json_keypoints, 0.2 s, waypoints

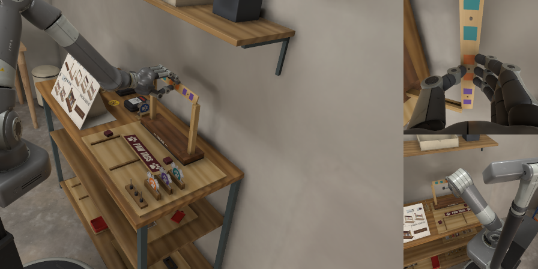R 713 -183 317, 88 -40 -26, 23 -11 97, 16, tips 0 -22 176, 30 17 179, 0 17 178, -30 17 179. Base. Camera -377 -841 937, 75 33 -57, 47 -88 10
{"arm": {"points": [607.8, -134.5, 347.5, 709.0, -180.9, 299.2, 717.3, -184.8, 333.9], "thumb": [0.0, -22.1, 175.8], "index": [30.3, 16.9, 178.8], "middle": [0.0, 17.1, 178.3], "ring": [-30.3, 17.0, 178.5]}, "base": [0.0, 0.0, 0.000]}

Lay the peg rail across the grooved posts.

{"arm": {"points": [601.7, -131.2, 323.2, 708.9, -180.2, 298.3, 711.2, -181.4, 319.4], "thumb": [0.0, 21.0, 149.9], "index": [30.3, -7.5, 167.5], "middle": [0.0, -6.4, 167.1], "ring": [-30.3, -6.6, 167.5]}}
